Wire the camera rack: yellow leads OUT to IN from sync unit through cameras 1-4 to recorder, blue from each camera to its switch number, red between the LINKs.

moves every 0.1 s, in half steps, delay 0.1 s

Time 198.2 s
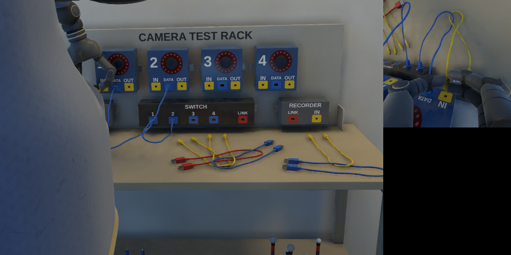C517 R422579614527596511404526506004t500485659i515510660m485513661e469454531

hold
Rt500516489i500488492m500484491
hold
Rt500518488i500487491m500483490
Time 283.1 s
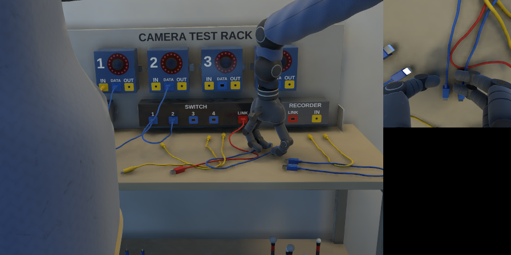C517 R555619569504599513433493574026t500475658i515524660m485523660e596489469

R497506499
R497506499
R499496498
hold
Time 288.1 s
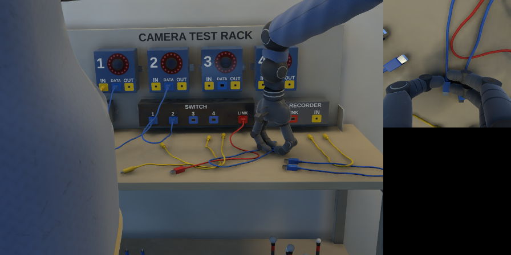C517 R560621574504599513433493574006t500483658i515508659m485515659e595491471

R485412506500482500500
R464398506500464500500t500516490i500487493m500486493
R428410507500450500500t500515492i500488494m500488494e493466516
R395434507500442500500t500517490i500486492m500486493e478468532
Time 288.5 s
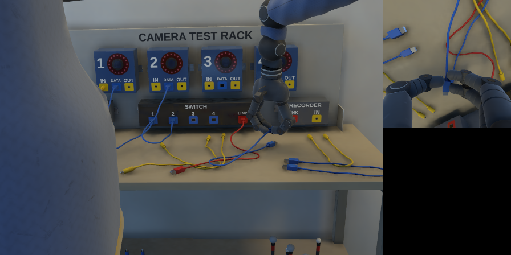C517 R555603576501599514421492560006t500483658i515508660m485515660e597485469

R380450506500438500500t500519489i500485491m500484492
R379458504500434500500t500520487i500484490m500483491
R379466493498428501500
R379470481498426501500e470484539
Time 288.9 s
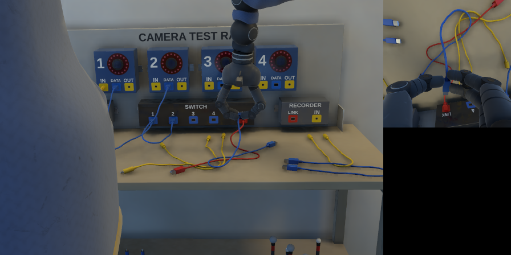C517 R530593577495599514402493517006t500483659i515508660m485515660e592480476

R382482467499424503500e473486534
R384494455499422503500e476492531
R386504444498422501500e471498535
R389510440498422501500e466500539
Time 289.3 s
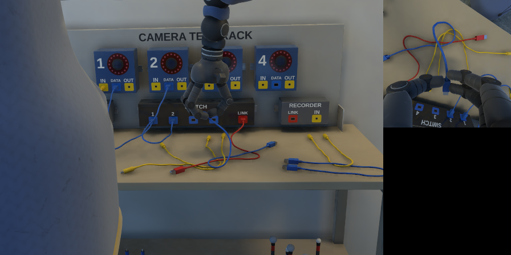C517 R505591569488599508408492461006t500483659i515508660m485515660e586476483

R389518442499424503500e464506540
R387524447499424503500e454508548
R388530456498428501500e442510559
R387532463498432501500e427510567
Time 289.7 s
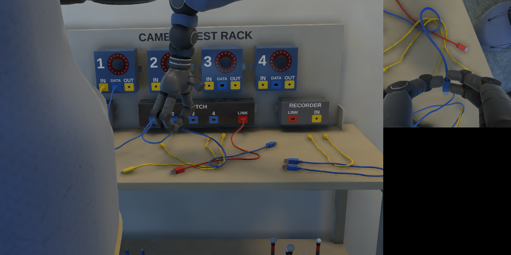C517 R481596557485599500444492418006t500483659i515508660m485515660e577476493

R383540470498438501500e414514572
R388552477498442501500e414522570
R404562490498450501500e413532564
R425568499500462500500
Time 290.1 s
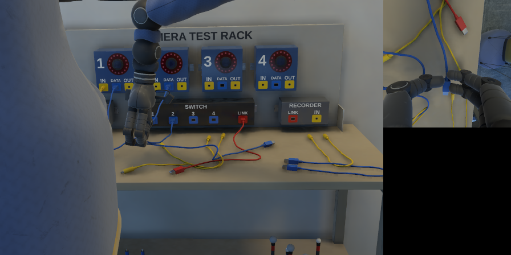C517 R457606552487599492486490401006t500483659i515508660m485515660e559479508

R450564504501480502500
R472546506
R491524504
R498504501502500499500t500518489i500485492m500484492
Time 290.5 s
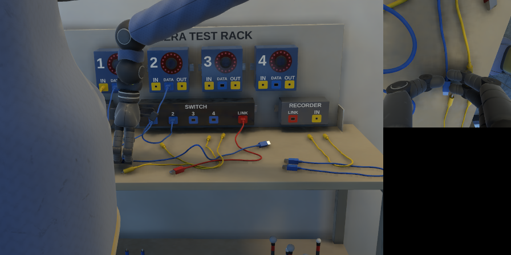C517 R448619553488599490499490401006t500483659i515508660m485515660e547486516

Rt500515491i500487493m500487493
Rt500514492i500488494m500488494
hold
R497500499
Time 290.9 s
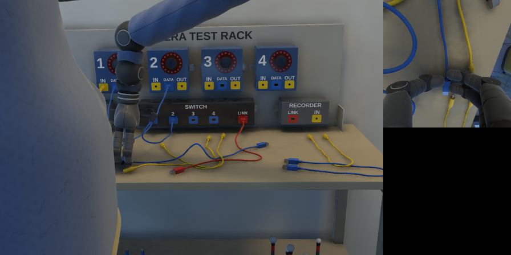C517 R448619553488599490500490400006t500483659i515508660m485515660e546487516

R497504499
R499506498
R499506498
R499504498
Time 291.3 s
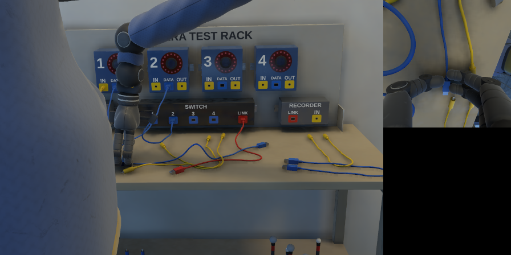C517 R448620553488599490500490400006t500483659i515508660m485515660e546487517

R497504499
R499498498t500517490i500487492m500486493
hold
hold
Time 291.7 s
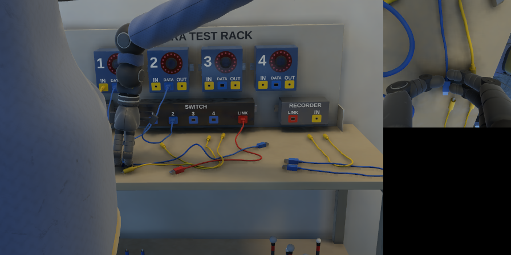C517 R448621553488599491500491400006t500483659i515508660m485515660e546488517

hold
hold
hold
Rt500515491i500488493m500487493
Rt500508494i500497496m500494496
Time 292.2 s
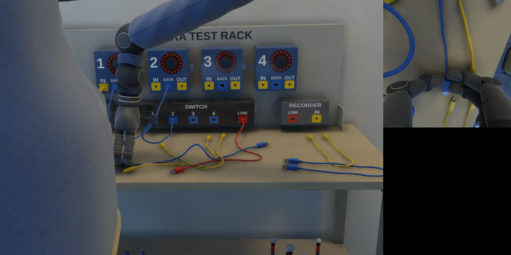C517 R448621553488599491500490400006t500483659i515508660m485515660e546488517

Rt500497499i500509499m500504499
Rt500492501i500515500m500508500
R497496497t500491502i500515501m500508500
Rt500493500i500510501
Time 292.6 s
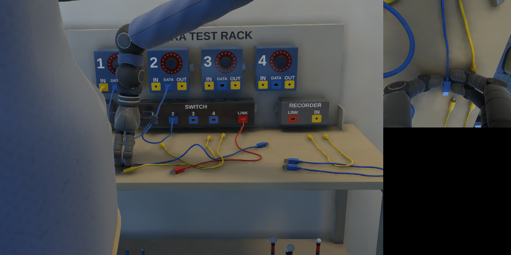C517 R448621553488599491500490400017t500479658i515518659m485520660e546488517

Rt500494501i500503501
Rt500496500
Rt500499500i500499500
Rt500501500
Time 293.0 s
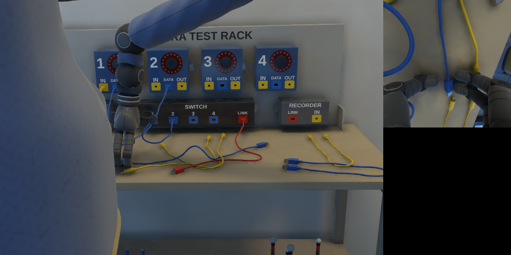C517 R448620553488599491500490400029t500473658i515524660m485524660e546488517

Rm500499500
R499498498t500502501
hold
hold
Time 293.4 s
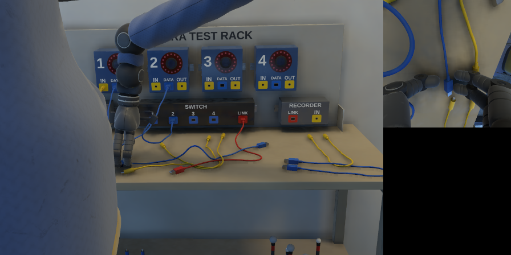C517 R448620553488599491500490400027t500475659i515523660m485523660e546488517

Rt500501500
R499492496
R497470493500504500500t500502498i500498499m500498499
R505442490500512500500t500505497i500496498m500496498
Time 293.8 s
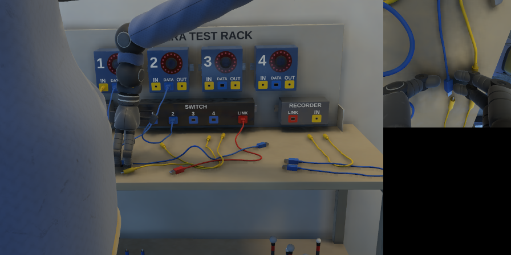C517 R448620553488599491499490400025t500475659i515523660m485523660e546488516

R524418484500526500500t500501500i500499500m500499500
R551416478498536501500
R584438478498544501500e594476438
R607462484498550501500t500499501e599486425
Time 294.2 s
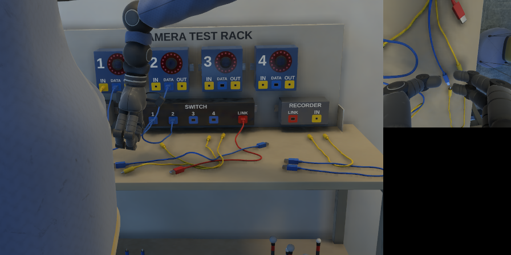C517 R456604549486599493479490403022t500477658i515522660m485521660e556482510

R614474496496552501500e600496420
R613478509496554501500e586500423
R607480533498558501500
R599486551498560501500
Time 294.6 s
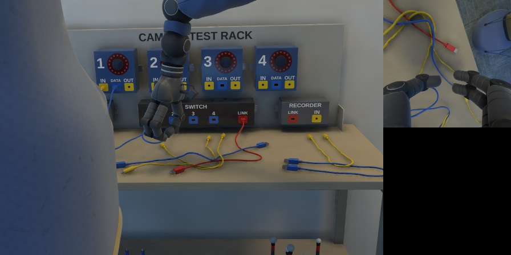C517 R480598551483599498443488419023t500477659i515522660m485521660e576479494

R593492567498562501500
R588494577500562500500
R583494581500560500500e512506487
R581496582500558500500e505502496
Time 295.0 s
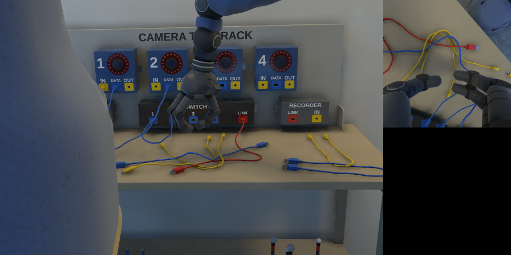C517 R500598566482598504413486453023t500477659i515522660m485521660e585481485

R575500587502558499500
R565508595502556499500
R550520601502552499500
R536530604502546499500
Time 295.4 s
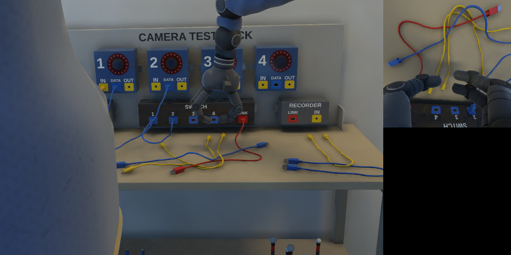C517 R517599586485598510401485493023t500477659i515522660m485521660e584482486

R524532600502540499500e445526558
R517532588502532499500e444524554
R512522568503520497500e450522548
R505512545503510497500e462514530
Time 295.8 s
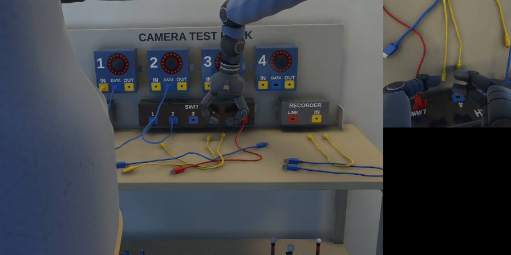C517 R523607606488598513403485520023t500477659i515522660m485521660e574487496

R499506520
hold
R497496497
hold
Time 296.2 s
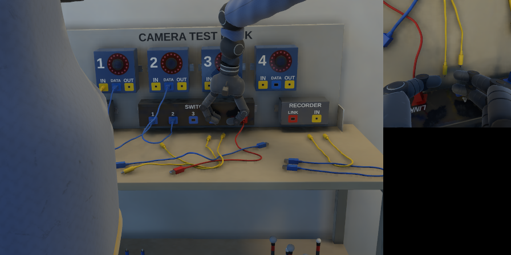C517 R523608611489598514404486522023t500477659i515522660m485522660e569489500

hold
hold
R495498498
hold
hold
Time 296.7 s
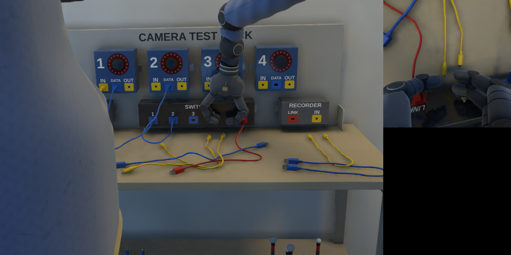C517 R523608611489598515403486522023t500477659i515522660m485522660e569489500

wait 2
R499502496
R498506494
R498506494
R498506494
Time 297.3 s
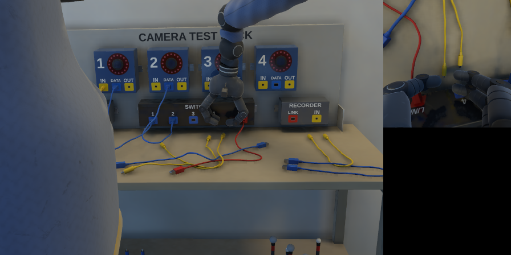C517 R523610610489598515403486522023t500477659i515522660m485522660e569489500

R497506493
R497506493
R498504494
R498506494
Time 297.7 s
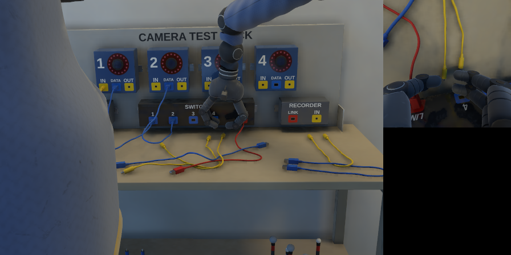C517 R522612609489598515403486522023t500477659i515522660m485522660e570490500

R498506494500502500500
R498506494
R496506495
R496506495
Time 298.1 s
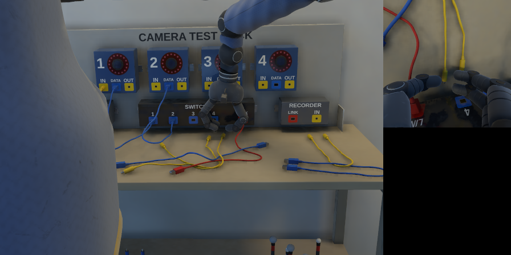C517 R522614609489598515404486523023t500477659i515522660m485522660e570491500

R497506493
R497506493
R498506494
R498506494
